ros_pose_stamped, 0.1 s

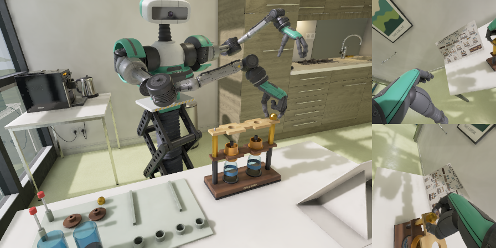R 557 124 1019, -1 -1 -100, 87 50 -1, 17, tips 17 25 124, 15 69 125, 7 45 69, -10 41 62, -22 41 56. L 410 489 1205, 0 0 -100, -100 1 0, 96, tips 15 12 123, 21 -106 124, 4 -106 125, -13 -107 122, -28 -104 102. Base. Camera 952 -597 1309, -74 55 -38, 62 79 -5
right_pose: {position: {x: 0.5569, y: 0.1238, z: 1.0190}, orientation: {x: -0.500, y: -0.866, z: 0.004, w: 0.001}}
right_gripper: {position: 0.0170}
right_thumb: {thumb_x: 0.0169, thumb_y: 0.0250, thumb_z: 0.1243}
right_index: {index_x: 0.0153, index_y: 0.0691, index_z: 0.1250}
right_middle: {middle_x: 0.0066, middle_y: 0.0447, middle_z: 0.0691}
right_ring: {ring_x: -0.0097, ring_y: 0.0413, ring_z: 0.0620}
right_little: {little_x: -0.0216, little_y: 0.0405, little_z: 0.0556}
left_pose: {position: {x: 0.4101, y: 0.4895, z: 1.2053}, orientation: {x: 0.704, y: -0.710, z: -0.002, w: 0.002}}
left_gripper: {position: 0.0960}
left_thumb: {thumb_x: 0.0151, thumb_y: 0.0120, thumb_z: 0.1231}
left_index: {index_x: 0.0211, index_y: -0.1057, index_z: 0.1242}
left_middle: {middle_x: 0.0040, middle_y: -0.1062, middle_z: 0.1253}
left_ring: {ring_x: -0.0125, ring_y: -0.1069, ring_z: 0.1216}
left_little: {little_x: -0.0281, little_y: -0.1044, little_z: 0.1022}
base: {forward: 0.0000, left: 0.0000, turn_left: 0.000}

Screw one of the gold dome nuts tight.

right_pose: {position: {x: 0.5572, y: 0.1236, z: 1.0188}, orientation: {x: -0.500, y: -0.866, z: 0.005, w: 0.001}}
right_gripper: {position: 0.0124}
right_thumb: {thumb_x: 0.0005, thumb_y: 0.0296, thumb_z: 0.1243}
right_index: {index_x: 0.0292, index_y: 0.0644, index_z: 0.1250}
right_middle: {middle_x: 0.0066, middle_y: 0.0447, middle_z: 0.0683}
right_ring: {ring_x: -0.0098, ring_y: 0.0413, ring_z: 0.0622}
right_little: {little_x: -0.0210, little_y: 0.0406, little_z: 0.0548}
left_pose: {position: {x: 0.4103, y: 0.4893, z: 1.2052}, orientation: {x: 0.704, y: -0.710, z: -0.002, w: 0.002}}
